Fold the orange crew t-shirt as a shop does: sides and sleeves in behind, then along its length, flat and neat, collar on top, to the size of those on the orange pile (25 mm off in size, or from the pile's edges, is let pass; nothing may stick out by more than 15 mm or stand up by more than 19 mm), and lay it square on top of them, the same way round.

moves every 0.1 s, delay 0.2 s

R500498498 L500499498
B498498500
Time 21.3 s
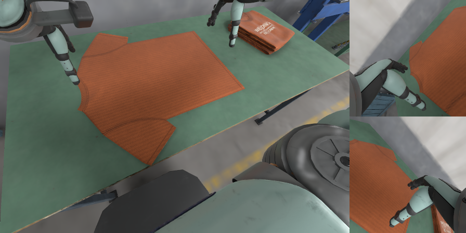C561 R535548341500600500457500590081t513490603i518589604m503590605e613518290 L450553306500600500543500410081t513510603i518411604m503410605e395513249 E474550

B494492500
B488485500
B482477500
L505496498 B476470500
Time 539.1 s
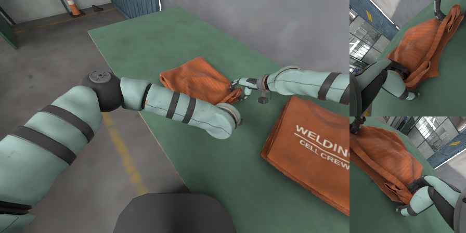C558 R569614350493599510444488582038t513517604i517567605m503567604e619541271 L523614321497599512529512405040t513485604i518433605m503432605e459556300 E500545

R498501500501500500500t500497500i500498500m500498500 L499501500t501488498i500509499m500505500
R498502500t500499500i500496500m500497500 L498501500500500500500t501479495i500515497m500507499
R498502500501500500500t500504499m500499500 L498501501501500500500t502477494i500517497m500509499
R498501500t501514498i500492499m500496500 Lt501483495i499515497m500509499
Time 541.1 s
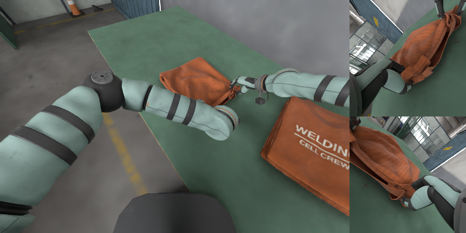C558 R567614353488598517444479580003t514536602i517552605m503551604e619543271 L522614324495598520529520406003t514464601i518450604m503449603e460556300 E500545

Rm500494498
Lt502485493i499513495
Lm501506498
R499501499t501516493
hold
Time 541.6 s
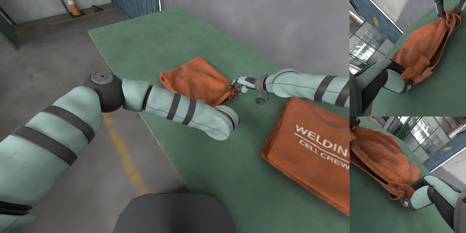C558 R567614353488598517444479580003t514535602i518552605m503550604e619543271 L522614324495598519529520406002t514464602i517450604m503449604e459556300 E500545

hold
Ri499486495
hold
Lt502484493
Rt502516493
R499502499i500485495m501494498 Li500513495
hold
Ri500485494
Rt501517492 Li500514495
Ri499485494m500493497
R498502499
R498500499 L498501500499500500500m500506498
R498498500499500499500 L498499501498500500500
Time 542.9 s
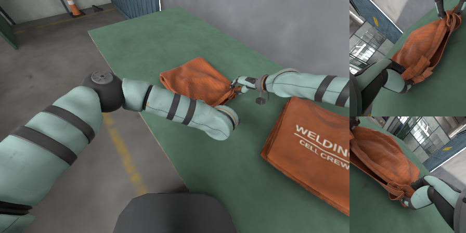C558 R567614353488598517444479580003t514535602i517551605m504550604e619543271 L522614324495598519529520406002t514464602i517450604m504450604e459556300 E500545

R497495501498500498500 L498495501
R497491501 L497491501498500499500
R496486502499500499500 L497487502498500499500
R496484502499500499500 L497484502
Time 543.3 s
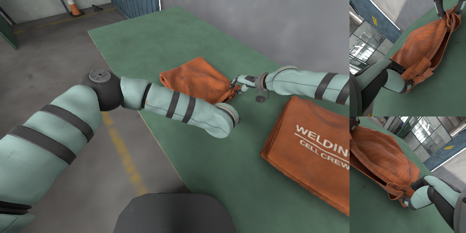C558 R567612353489598515444482581002t514535602i517551605m504550604e619542271 L522612324495598517529518406001t514464602i517450604m504450604e458554300 E500545

R496482502499500499500 L496481502499500500500
R495480503499500499500 L496481502498500500500i500514495
R495480504499500499500 L497481502t502483492
R495480504499500499500 L497480503499500499500
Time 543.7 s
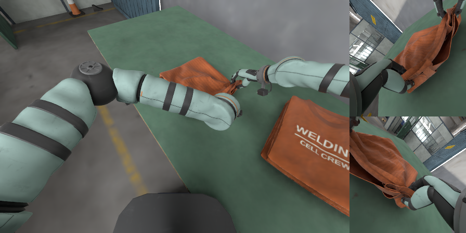C558 R565605355491599513444484581002t514535602i517551605m504550604e618539271 L521605325495599515529515405001t514465602i518451604m504451604e456550301 E500545

R495480503499500499500 L496480503499500499500m500506498
R495480503499500499500 L496481503498500500500t501482492
R496482503499499499500 L496482502i498514494
R497484503499500499500 L497483502499500500500
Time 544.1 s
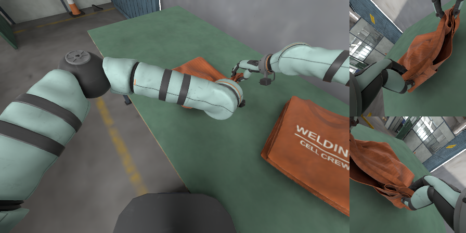C558 R564597357492599511444486581002t514535602i517550605m504550604e617536272 L519597327496599512529513405001t515465603i519451605m504451604e454545301 E500545

R497485502499500499500 L498485502499500499500t501481491m500506497
R497487501499500499500 L498488501499500499500
R497491500499500499500 L498491500499500500500
R497494500499500499500 L498494500499500500500
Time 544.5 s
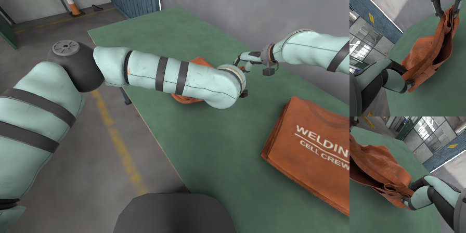C558 R563591358493599510443488581002t514535602i517550605m504550604e616534273 L519591328497599511529511405001t515465603i519451605m503451604e452541301 E500545

R498496500499500499500
L499498499
hold
hold
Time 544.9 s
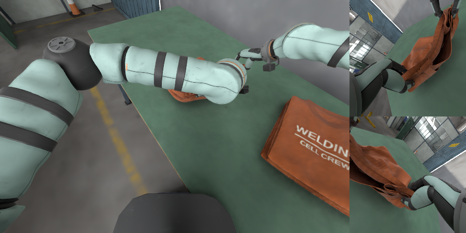C558 R563589358494600508443490582002t514535602i517550605m504550604e615533274 L519590328497599510529510405001t515465603i519451605m503451604e452540301 E500545

hold
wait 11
R499496499 L498496499499500499500
R499494499 L498494500
R498491500499501499500 L497491500499500500500
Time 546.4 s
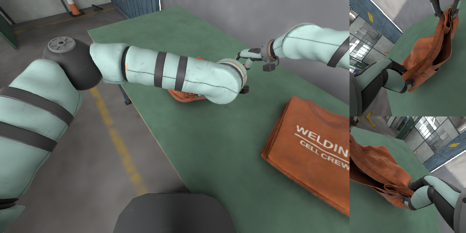C558 R563589358494600508443490582002t514535602i517550605m504550604e615533274 L518589329497600509529509405001t515465603i519451605m503451604e452540302 E500545

R497488501 L497488500499500500500
R497484501 L497485501
R497482501499500499500 L496482502499500499500e496498501
R496480501t502518492e494490504 L496479502
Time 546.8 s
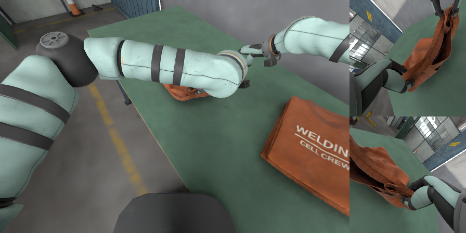C558 R562585359495600507444491582002t514535602i517550605m504549604e614531274 L518585329497600508529508405001t515465603i519451605m503451604e451537301 E500545

R496478502e494490504 L495478503499500500500
R496475502500501500500 L495476503499500500500
R496475502499501499500 L495475502
R496473502i500485494 L495474502
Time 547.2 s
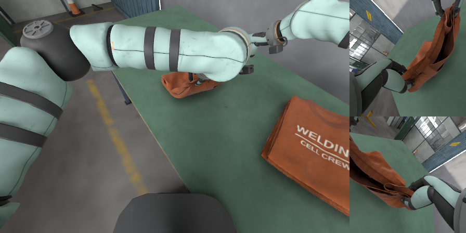C558 R561576360496600506444493583002t514535603i517550605m504550604e613527275 L516576331498600506529506404001t515465603i519451605m503451604e449533301 E500545

R496474502499501499500 L495474502499500499500
R496473502i499485494 L495473502
R496473501 L495473502499500500500
R497475500 L496475501
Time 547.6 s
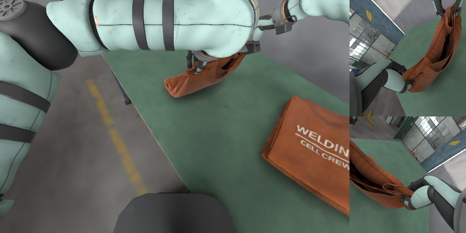C558 R560563362497600505445495583002t514535603i518550605m504550604e610523276 L514563332499600505529505404001t515465603i519451605m503451604e447526300 E500545

R497475500499501500500 L496475500499500500500
R497476500499501499500 L496476499e500493498
R497478499 L497478499499500499500
R498479498500502499500 L497479498
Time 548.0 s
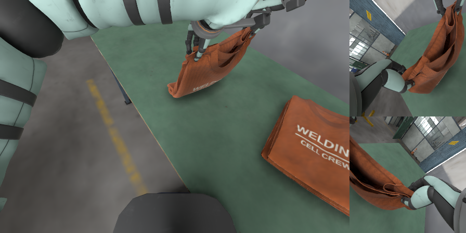C558 R559555362498600503446496584002t514535603i517550605m504550604e607519277 L513555333499600503529504404001t515465603i519451605m503451604e446520299 E500545

R499479496499503500500 L497480497500501500500
R499478494499503500500 L497479496500502500500
R500479492500503499500 L497478495499502500500
R500478490500503499500 L497478494499502500500
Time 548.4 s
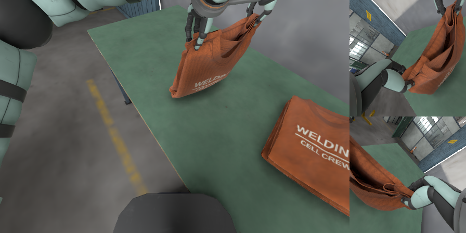C558 R559546361498600502448497586002t514535603i517550605m504550604e606516277 L512546332499600502527503404001t515465603i519451605m503451604e446515297 E500545

R500478489499503500500 L497479493500502500500
R500479487499503500500e499489494 L497479492500502499500
R500479486500504499500 L496479492499502499500
R500480485499504499500 L496480492499502500500e499496498
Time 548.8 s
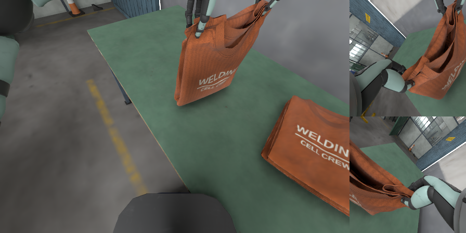C558 R559538357499600502452498588002t514535603i517550605m504550604e606511274 L512537330500600501524501403001t515465603i519451605m503452604e445509294 E500545

R500481485499503500500 L496482492499502500500e499496498
R500482485500503500500t502519491 L497483492500502500500
R501484485499503500500 L497484492500502500500
R500486484499503499500 L496486491499502500500
